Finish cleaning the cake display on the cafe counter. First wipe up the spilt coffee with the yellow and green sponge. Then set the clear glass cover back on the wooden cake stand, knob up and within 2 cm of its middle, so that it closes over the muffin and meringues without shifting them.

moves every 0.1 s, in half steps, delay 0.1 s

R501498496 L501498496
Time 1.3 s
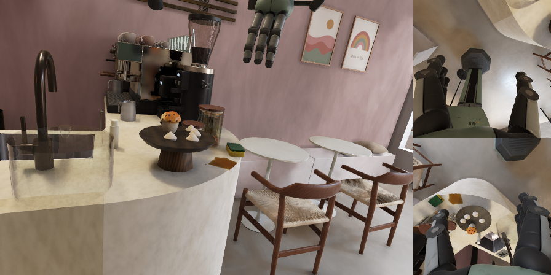C516 R533491396499600500461500408126t500425645i523574647m500574647r477574647e605413369 L476481318500600500538500592126t500576645i523426647m500426647r477426647e501409243

Ri500503499r500503499
Ri500511495r500511495
Ri500517491r500517491
Ri500521487r500521487
Ri500517489r500517489
Ri500512492r500512492
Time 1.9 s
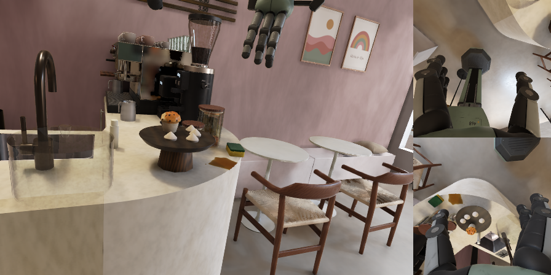C516 R533491396499600500461500408126t500425645i523592637m500574647r477592637e605413369 L476481318500600500538500592126t500576645i523426647m500426647r477426647e501409243

Ri500508494r500508494
hold
hold
R503504508501492499500t500504500m500496500
R503516523503480494500t500507500m500493500
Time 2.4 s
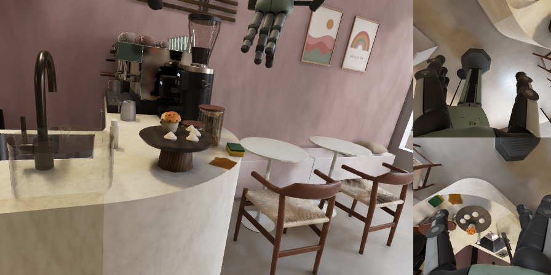C516 R534491397499600500462500407126t500424645i523602629m500574647r477602629e605413369 L476481318500600500538500592126t500576645i523426647m500426647r477426647e501409243

R503524534505470491500t500510500m500490500
R504528540507466490500t500511500m500490500
R504528540505466489500t500509500m500490500
R504528540505464489500t500508499m500496499
R505528538505464491500t500506499m500496499
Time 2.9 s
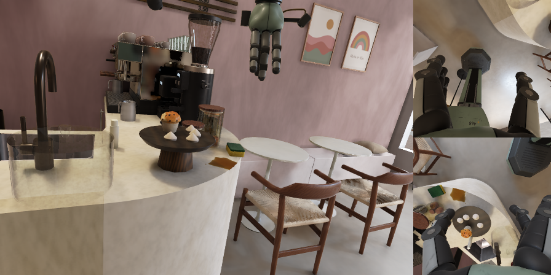C516 R534498407508600506491506401103t500438646i523603629m500559647r477603629e597411370 L475481318500600500538500592126t500576645i523426647m500426647r477426647e501409243

R506528539505466491500t500500501m500496500e475514520
R506528539507466490500t500508502i500498502m500478501r500498502e474520525
R505528541507464490500t500498500i500500499m500499500r500500499
R504528540507464490500t500502499
R505528538507464490500e478518520
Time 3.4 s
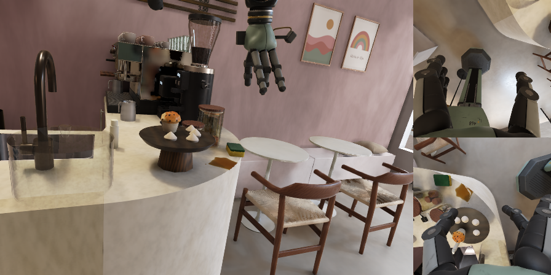C516 R535507420514598514525511404087t500443646i523601631m500548647r477601631e590414374 L476481318500600500538500592126t500576645i523426647m500426647r477426647e501409243

R505528538505466489500i500504496r500504496e484524526
R506528539504466490500i500504496r500504496
R505528541505466491500e485520519
R505528538507464490500e491528524
R505528538507464490500
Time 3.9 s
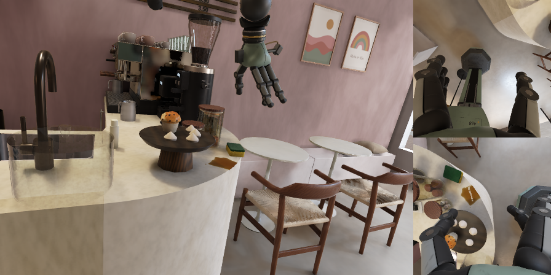C516 R536515432517596524556511418094t500443645i523599632m500555646r477599632e585419379 L476481318500600500538500592126t500576645i523426647m500426647r477426647e501409243

R506528539507464490500
R506528539505466491500e490522519
R505528538505466491500i500504496r500504496e499530524
R506528539507464490500e496528521
R506528539507466490500
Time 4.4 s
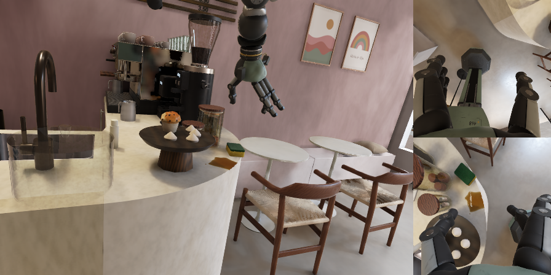C516 R537524444516592535581508443094t500443645i523599633m500555646r477599633e584425384 L475481318500600500538500592126t500576645i523426647m500426647r477426647e501409242

R505528538504466490500i500504496r500504496
R505528538504464490500
R506528539507464490500
R506530537507466490500i500504496r500504496
R506530537505466491500
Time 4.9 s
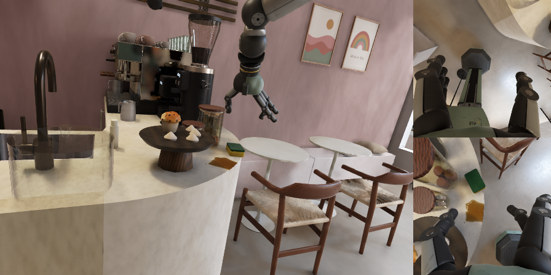C516 R538532456512589545596500473094t500443645i523598633m500555646r477598633e583429387 L475481318500600500538500592126t500576645i523426647m500426647r477426647e501409242

R506532534505464491500
R506532534505464491500i500504496r500504496
R505534532507464490500
R506540534505472491500
R506544537504482496500
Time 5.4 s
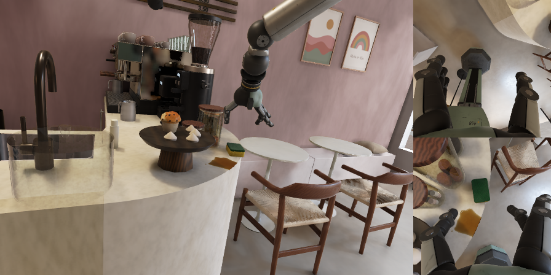C516 R539542466504585552599491506094t500443645i523598633m500555646r477598633e582434390 L476481318500600500538500592126t500576645i523426647m500426647r477426647e501409242

R506554542501490499500i500504496r500504496
R508570547
R509568542
R508552530i500507494
R503528514r500504496
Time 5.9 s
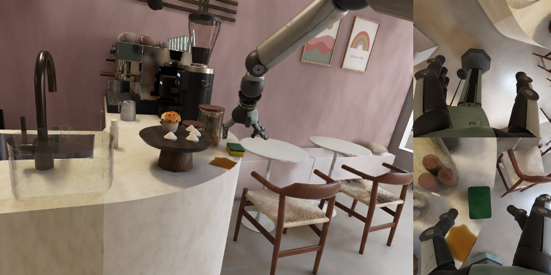C516 R540559479502585552599489512094t500443645i523598633m500555646r477598633e577447396 L475481318500600500538500592126t500576645i523426647m500426647r477426647e501409242

R501508501i500504496
hold
hold
Ri500504497r500504496
R501498499i500504496 L501500499
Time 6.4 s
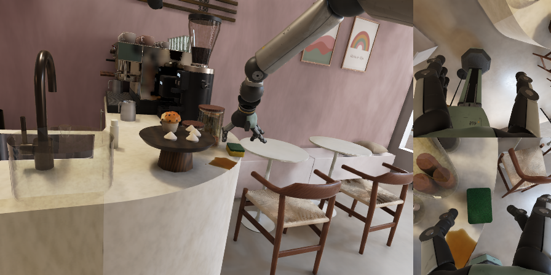C516 R540562480502585553599490512094t500443645i523599632m500555646r477597634e576451397 L476481318500600500538500592126t500576645i523426647m500426647r477426647e501409242

R501502499t500502500i500503497m500497500r500505495
R499514501501502501500t500505500m500494500
R497526506501504501500t500509500m500491500
R499536510t500511500m500489500
R500540508m500488500
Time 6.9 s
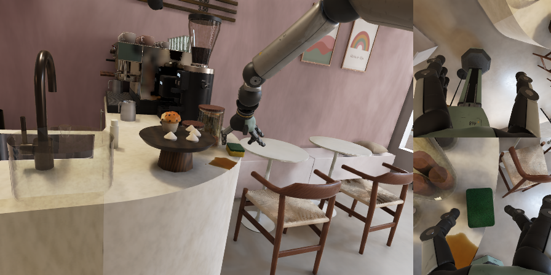C516 R540566481502585553599490511082t500449645i523602629m500549646r477598633e574454397 L476481318500600500538500592126t500576645i523426647m500426647r477426647e501409242

R502536507t500506500m500488500
R501528504t500505500m500488500
R503512500t500506500m500488500
R506506497501502499500t500507500m500495500
Rt500510500m500495500
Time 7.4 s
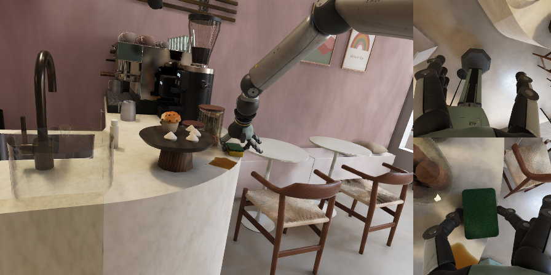C516 R539573483502585553599491511057t500456645i523602629m500532646r477598633e570461399 L476481317500600500538500592126t500576645i523426647m500426647r477426647e501409242

Rt500512500m500496500
R507506498t500512500
Rt500505500m500499500
R510506498499500496500t500504499i500498502m500493498r500503497
Ri500495505r500501499
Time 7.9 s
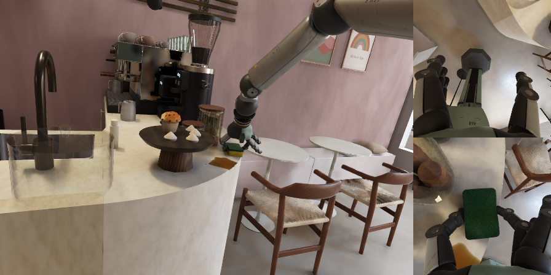C516 R538574483501584554599492510052t500461645i523602629m500531647r477598633e570461399 L475481318500600500538500592126t500576645i523426647m500426647r477426647e501409243

Ri500494505m500493499r500499501
Ri500494505
Ri500495504r500499500
Rt500505500i500495504
R510502496500498497500m500496499r500499500
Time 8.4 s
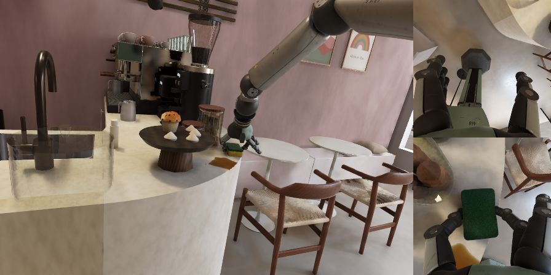C516 R539574483501585553599492511049t500460644i523595635m500527646r477595636e570461399 L476481318500600500538500592126t500576645i523426647m500426647r477426647e501409243

R508492494499484496500i500499501r500495503
R504484490499472496500
R497476489500466497500t500505500i500502499m500495499
R494474486500464500500r500497502
R494478483500464500500
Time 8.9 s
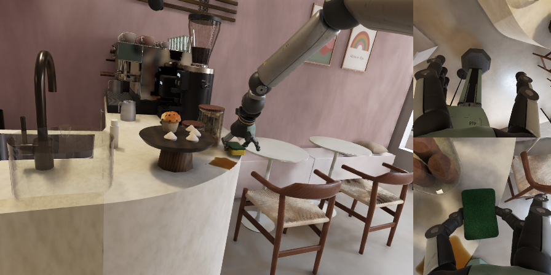C516 R539571482492585552595490531046t500463645i523594637m500526646r477590638e575457398 L476481318500600500538500592126t500576645i523426647m500426647r477426647e501409243

R494484483500466500500
R493488485500466500500
R491492483499466499500m500495499
R490496479497466500500t500504499
R487498476499466501500
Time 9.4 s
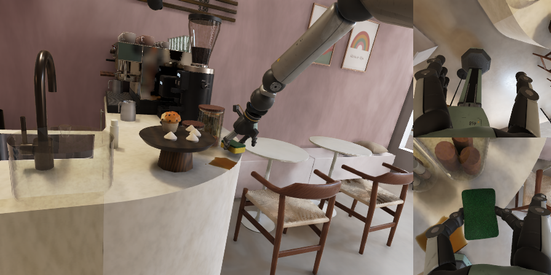C516 R536568478476585547579489560045t500463645i523593637m500526646r477589639e582452398 L476481318500600500538500592126t500576645i523426647m500426647r477426647e501409242

R487498476500466500500
R488498478500466500500m500495499
R487500476499466501500t500503500
R490500476499466501500
R490502479500464500500
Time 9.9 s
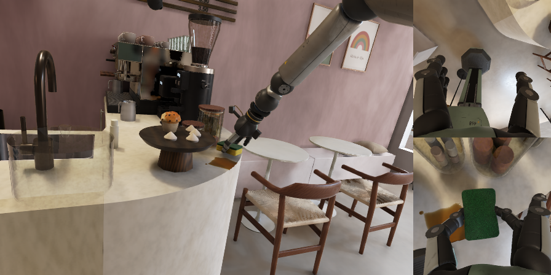C516 R532568472462585536555490583044t500464644i523593637m500526646r477589639e584452398 L476481318500600500538500592126t500576645i523426647m500426647r477426647e501409242

R490504482500466500500
R493510482500474500500
R493516482500482500500
R494522486
R498526490
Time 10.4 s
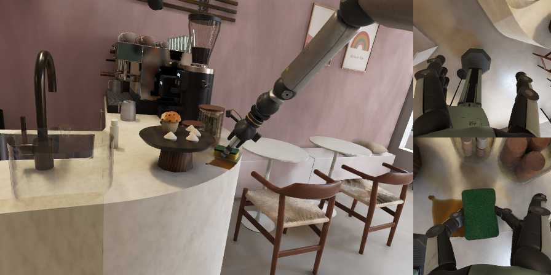C516 R529572467455586526533489594044t500464645i523593637m500526646r477589639e584455398 L476481318500600500538500592126t500576645i523426647m500426647r477426647e501409242

R500516494
Rt500503500m500494499
hold
hold
R503510494
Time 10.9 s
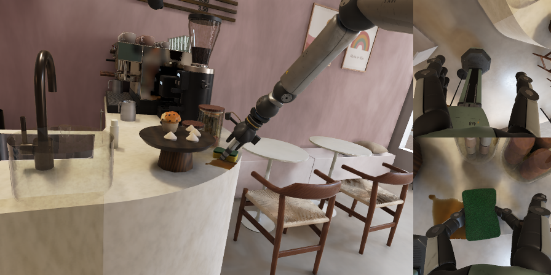C516 R529573466454585525533490594041t500466644i523593637m500526646r477589639e584457399 L476481317500600500538500592126t500576645i523426647m500426647r477426647e501409243

R497506480
R491504466501500499500
R486502456t500500501m500493499
R486500454
R485500452
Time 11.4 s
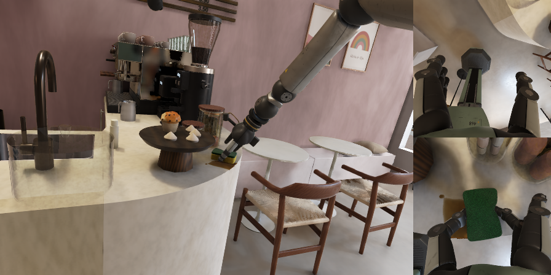C516 R526573460454585525533490594039t500470644i523593637m500526646r477589639e583454398 L476481318500600500538500592126t500576645i523426647m500426647r477426647e501409243

R486500454
R486502456m500492499
R486502456t500501500
R493500455
R505500457t500501500
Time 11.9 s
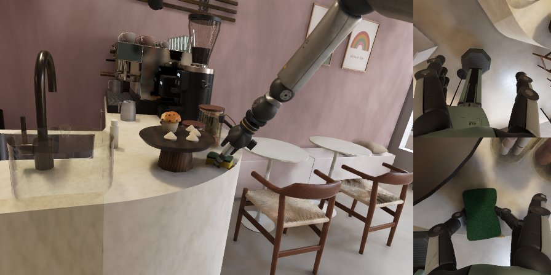C516 R522573450454585525533490594038t500469644i523593637m500525647r477589639e582449397 L476481318500600500538500592126t500576645i523426647m500426647r477426647e501409243

R521500467i500503498m500494498r500501499
R535500481t500501501m500495499r500502499
R537502502t500501500i500504497r500504498
R531502519r500504498
R527502532t500504500m500494499r500502499
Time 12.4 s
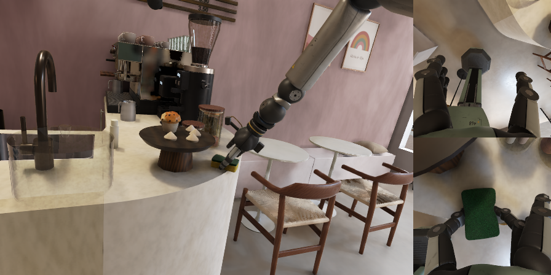C516 R528573446454585525533490594041t500466645i523596635m500525647r477592638e584446396 L476481317500600500538500592126t500576645i523426647m500426647r477426647e501409243

R522502538t500505499m500493498r500499500
R519502541i500499501
R519502541r500498501
R521502539r500498501
R521500539
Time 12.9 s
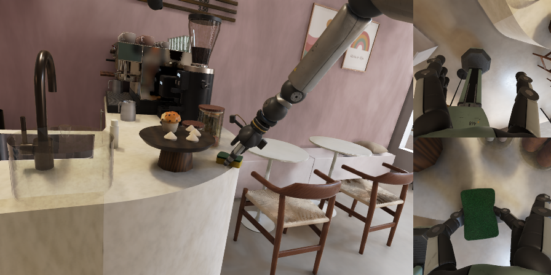C516 R532573456454585525533491594040t500465645i523596635m500523646r477591638e587450397 L476481318500600500538500592126t500576645i523426647m500426647r477426647e501409243

R519500538r500498501
R516500532r500499501
R510500518
hold
hold
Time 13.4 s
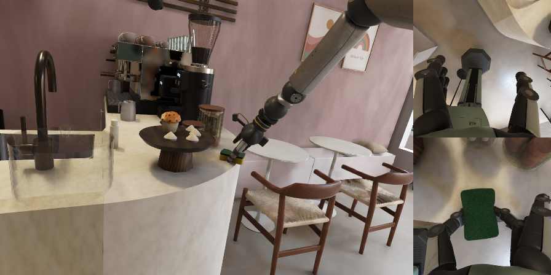C516 R535573464454585525533490594040t500465645i523595635m500523646r477589639e588454398 L476481318500600500538500592126t500576645i523426647m500426647r477426647e501409243

R501496499500502500500
R503488500501516499500
R503480503501530499500
R501476504503534500500i500499500
R501476504503534500500
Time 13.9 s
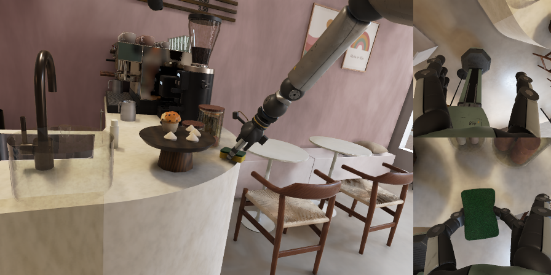C516 R536571465459586531546490588039t500466645i523595635m500523646r477589639e588451397 L476481318500600500538500592126t500576645i523426647m500426647r477426647e501409243

R502478507501534499500
R502484510501534499500i500496503
R502488513501534499500i500495504
R502490516501536501500
R503492517501536501500i500498501
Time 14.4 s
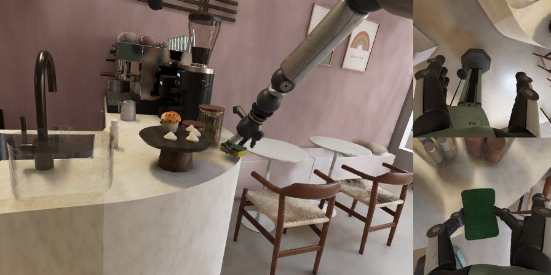C516 R536567469471585544572489568039t500466645i523591638m500523646r477589639e586447396 L476481318500600500538500592126t500576645i523426647m500426647r477426647e501409242

R505496518501534499500i500501499
R505496521501534499500i500501499
R505498521501534499500i500499500
R505500521503534500500
R503500523503534500500
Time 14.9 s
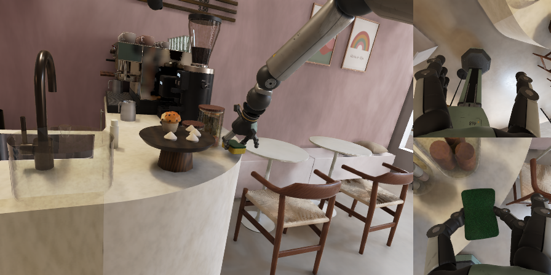C516 R537567475487585551591489541039t500466645i523589639m500523646r477589639e580450397 L476481318500600500538500592126t500576645i523426647m500426647r477426647e501409242

R503500520501534499500
R502502518500534500500
R503508517501528501500
R505514515503520500500
R504520513501510499500
